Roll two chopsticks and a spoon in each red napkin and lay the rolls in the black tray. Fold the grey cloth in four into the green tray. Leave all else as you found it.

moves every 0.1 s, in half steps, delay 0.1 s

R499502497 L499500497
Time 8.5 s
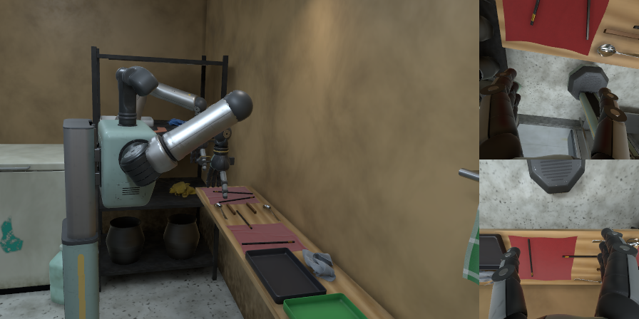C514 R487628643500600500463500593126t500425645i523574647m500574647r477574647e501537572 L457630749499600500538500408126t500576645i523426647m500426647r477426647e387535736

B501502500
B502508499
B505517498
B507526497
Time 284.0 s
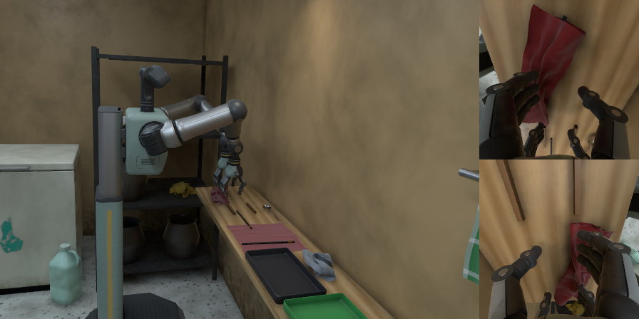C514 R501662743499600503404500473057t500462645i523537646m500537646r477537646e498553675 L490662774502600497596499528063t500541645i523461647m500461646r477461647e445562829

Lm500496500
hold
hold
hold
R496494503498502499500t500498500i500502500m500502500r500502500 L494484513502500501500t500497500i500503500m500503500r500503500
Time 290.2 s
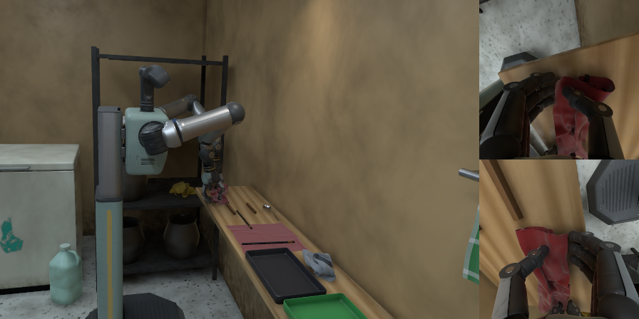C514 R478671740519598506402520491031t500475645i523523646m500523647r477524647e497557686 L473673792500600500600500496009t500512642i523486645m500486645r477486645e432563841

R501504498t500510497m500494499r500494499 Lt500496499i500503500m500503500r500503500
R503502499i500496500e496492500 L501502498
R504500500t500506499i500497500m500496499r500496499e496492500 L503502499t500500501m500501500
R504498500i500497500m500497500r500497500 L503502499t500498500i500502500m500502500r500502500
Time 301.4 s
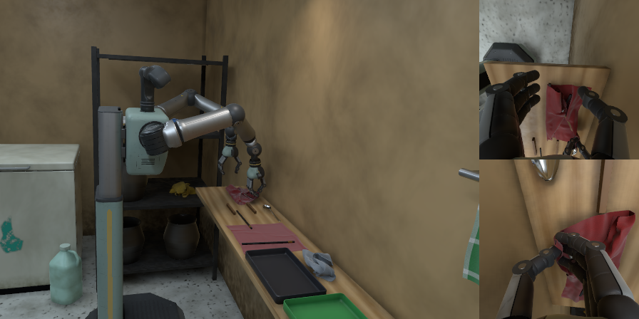C514 R532665754513599505405514473000t500494643i523503644m500511647r477504645e497558688 L494653809500600500596500527066t500542645i523459647m500459647r477458647e431555838

R501510498499500497500e504514500 L498502495t500500499i500501500m500500499r500500499
R504518497e508522497 L498502490t500495500i500502500m500502500r500502500
R506522496502500496500r500499500e506516496 L499504488t500499500m500501500r500501500
R506522496503500495500e504510497 L497504488t500497500i500504500m500504500r500504500
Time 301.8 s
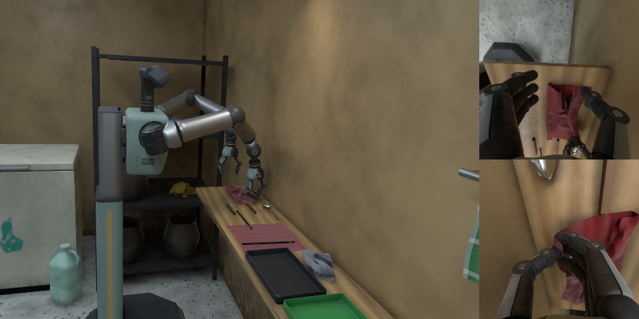C514 R533667754514599504405515473000t500494643i523503644m500511647r477504645e498561688 L494653808500600500596500527066t500542645i523459647m500459646r477459646e431555838

R502516496e503508499 L495504487t500499500i500501500m500501500r500501500
R499506497502500496500 L495504487t500495500i500502500m500502500r500502500
R499502497502500496500t500503499i500501501m500493498r500501501 L496506485t500499500
R499500497502500496500t500498501i500504502m500496499r500504502 L497506483t500496500i500505500m500505500r500505500
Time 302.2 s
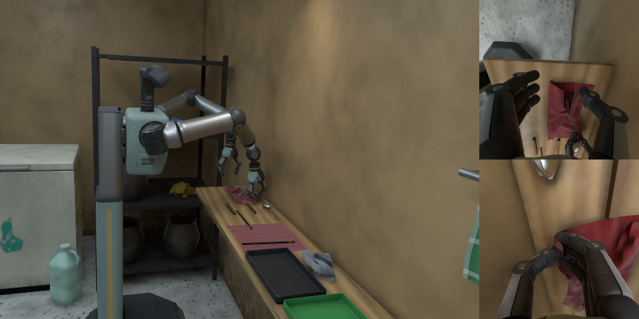C514 R534670753517598506405518473000t500494643i523503644m500511647r477503645e498562687 L493654806500600500596500527062t500540645i523461647m500461646r477460646e432556837

R496500498502500496500t500492502i500509502m500501499r500509502 L497504483t500495500i500505500m500505500r500505500
Rt500495502i500505502m500498499r500505501 L495504482i500505500m500505500r500505500
R496500498t500492501i500506500m500503499r500506500 L495506482t500495500i500505500m500505500r500505500
R495496496500498500500t500497500i500502500m500501500r500502500 L494506484t500495500i500505500m500505500r500505500
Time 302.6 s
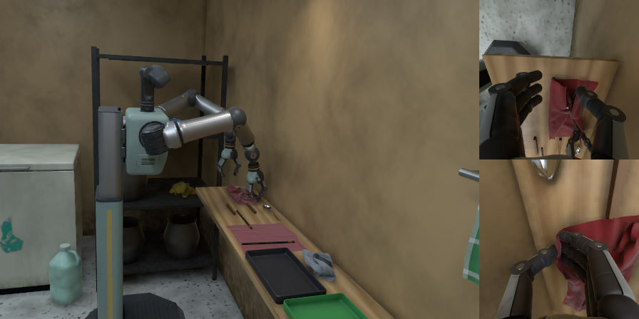C514 R533670753519598506406520473003t500489645i523510647m500510647r477510647e498562687 L493655802500600500596500527053t500536645i523466647m500466647r477465647e433556837

R494486495499496502500t500495500i500504500m500504500r500505500 L497506483t500495500i500505500m500505500r500505500
R494474495498496504500t500498500i500502500m500502500r500502500 L497506483t500495500i500505500m500505500r500505500
R492466494496494505500t500495500i500504500m500505500r500504500 L495506482t500495500i500505500m500505500r500505500
R489464495495492506500t500498500i500502500m500502500r500501500 L494506484t500495500i500505500m500505500r500505500
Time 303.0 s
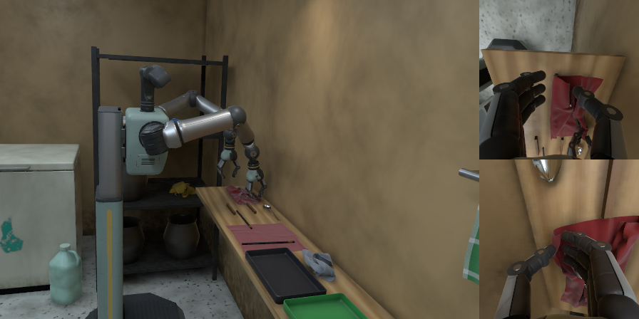C514 R533667753518598506406519471010t500485645i523513646m500513646r477514647e498560686 L492656799500600500596500527043t500531645i523471647m500471647r477471647e434557836

R487470498496490509500t500496500i500505500m500504500r500504500 L496504485t500494500i500505500m500505500r500505500
R486478502496488509500t500498500i500502500m500501500r500502500 L498504486t500497500i500501500m500501500r500501500
R481484511496486509500t500495500i500505500m500505500r500505500 L498506486t500494498i500503499m500503499r500503499
R478488518496486509500t500498500i500501500m500502500r500502500 L497506488t500497500i500503500m500503500r500503500
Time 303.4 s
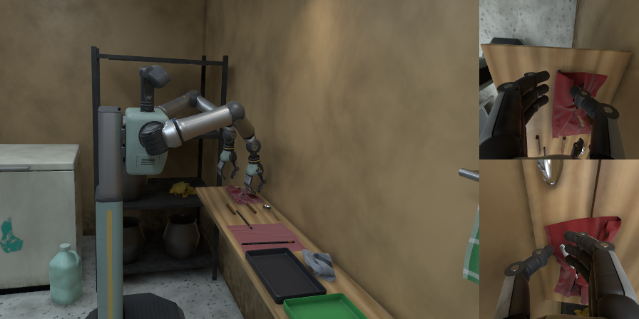C514 R530660753512599504408512464017t500482645i523517646m500517646r477517647e496556686 L492657796500600500596500527032t500526645i523476647m500476647r477476647e436557835

R477490520497486507500t500496500i500504500m500505500r500504500 L496504489t500495500i500505500m500504500r500504500
R478492518497488505500t500496500i500504500m500504500r500504500 L497502492m500504501r500504501
R487494509498494504500 L499502493t500499500i500501500m500500501r500500501
R495498502499498502500 Lt500496499i500502500m500502500r500502500
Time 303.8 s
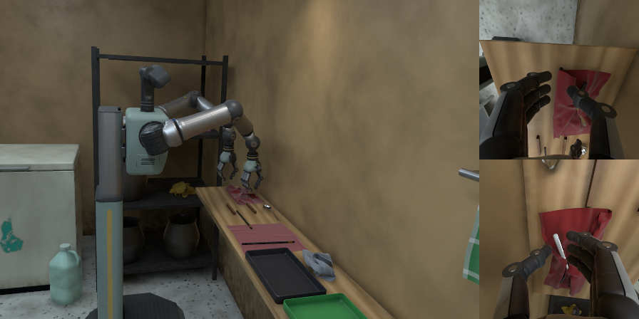C514 R525657757506600502412506454027t500477645i523522646m500522646r477521647e494554691 L491658794500600500596500527023t500521645i523481646m500480647r477480647e437557835

R499502497 L499500497t500499500i500501500
Lt500498499m500503499r500503499
Lt500494498i500503499m500504499r500504499
Lt500500501i500501500m500501500r500501500
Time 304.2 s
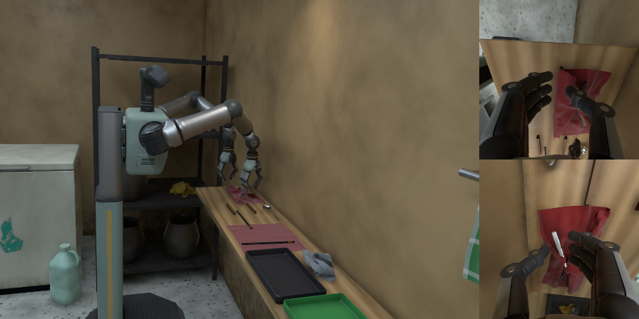C514 R525657757505600501412505453029t500476645i523523647m500523646r477523647e494555692 L491658794500600500596500527020t500519644i523482646m500482646r477481646e437557835

L498506499t500501501
L498514499e504502497
L496524500e506506496
L496528500
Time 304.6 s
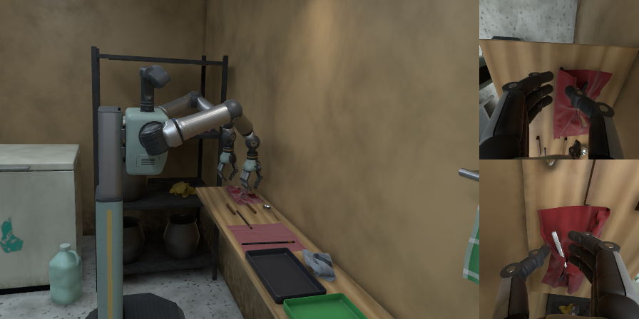C514 R525657757505600502412505453029t500476645i523523647m500523646r477523647e494555692 L491660794500600500596500527018t500518645i523482646m500482646r477482646e437558834

L496530498
L498528499
L498528499
L498526499
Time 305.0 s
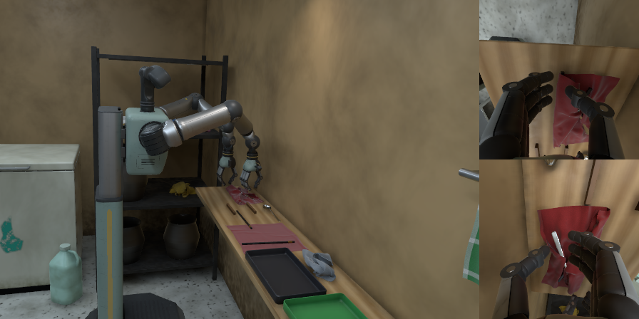C514 R525657757505600502412505453029t500476645i523523647m500523646r477523647e494555692 L491666794500600500596500527019t500519645i523482646m500482646r477482646e438561835

L498524499
L498522499
L499520497
L499516497
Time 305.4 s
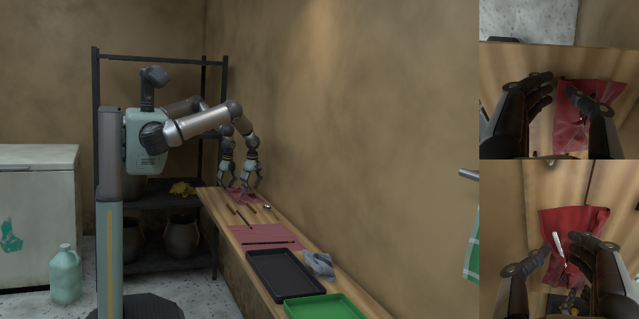C514 R525657757505600502412505453029t500476645i523523647m500523646r477523647e494555692 L491671794500600500596500527019t500519645i523482646m500482646r477482646e440564835

L498510499
hold
hold
Lt500500501i500501500m500501500r500501500
